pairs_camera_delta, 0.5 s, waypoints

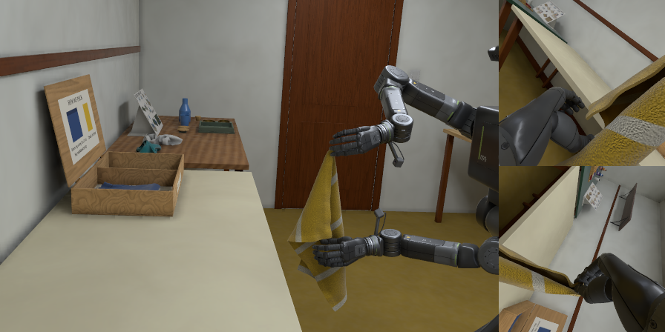R 258 -45 1516, -93 19 32, -29 20 -94, 0, tips 17 43 124, 23 53 127, 5 49 126, -13 47 122, -28 49 109. L 223 249 1580, -89 1 46, 45 -18 88, 56, tips 15 -11 124, 21 -82 125, 4 -82 125, -13 -83 122, -28 -85 109. Base. Camera 1447, 5 -97 -24

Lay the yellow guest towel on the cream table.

R: position x=+0 y=+0 z=+0 rotation rx=+0.1 ry=+0.0 rz=+0.1 grip=+1 thumb thumb_x=+4 thumb_y=+39 thumb_z=-25 index index_x=-4 index_y=-28 index_z=-13 middle middle_x=+0 middle_y=-12 middle_z=-7 ring ring_x=+0 ring_y=+1 ring_z=+0 little little_x=+0 little_y=+0 little_z=+0 | L: position x=+7 y=+1 z=+1 rotation rx=+0.6 ry=-1.4 rz=+0.3 grip=-1 thumb thumb_x=+0 thumb_y=+0 thumb_z=+0 index index_x=+0 index_y=+0 index_z=+0 middle middle_x=+0 middle_y=+0 middle_z=+0 ring ring_x=+0 ring_y=+0 ring_z=+0 | base forward=+0 left=+0 turn_left=+0.0
